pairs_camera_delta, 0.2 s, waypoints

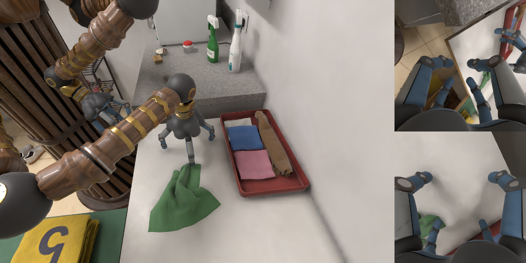R -37 41 737, 2 57 82, 98 -16 8, 170, tips 0 -95 179, 95 0 179, 0 95 179, -94 0 179. L -302 -22 767, 69 60 40, 66 -75 -1, 53, tips 0 36 179, 36 0 179, 0 -37 179, -36 0 179. Base. Camera 1419, -5 -68 -74

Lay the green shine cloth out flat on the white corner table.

R: position x=+8 y=-10 z=+9 rotation rx=+0.6 ry=+0.0 rz=+0.0 grip=+1 index index_x=+0 index_y=+0 index_z=+0 middle middle_x=+0 middle_y=+0 middle_z=+0 ring ring_x=+2 ring_y=+1 ring_z=+1 | L: position x=+0 y=+0 z=+0 grip=-1 thumb thumb_x=+0 thumb_y=+0 thumb_z=+0 index index_x=+0 index_y=+0 index_z=+0 middle middle_x=+0 middle_y=+0 middle_z=+0 ring ring_x=+0 ring_y=+0 ring_z=+0 | base forward=+0 left=+0 turn_left=+0.0
